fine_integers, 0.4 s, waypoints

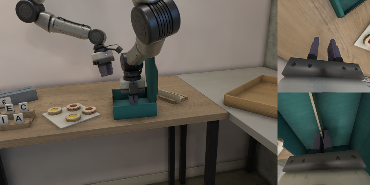R 178 -41 832, 0 0 -100, 96 -26 0, 6. L 138 195 914, 11 -20 -97, -87 -49 0, 26. Base. Camera -139 -894 1181, 35 88 -32, 92 -39 -4
17768,-4103,83188,-24962,-19063,-19,615,13770,19479,91410,26024,-15134,2993,2647,0,0,0

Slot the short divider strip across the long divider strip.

17762,-4147,83567,-24992,-18992,-19,1707,13781,19472,91446,26022,-15134,2999,2647,29,-10,2
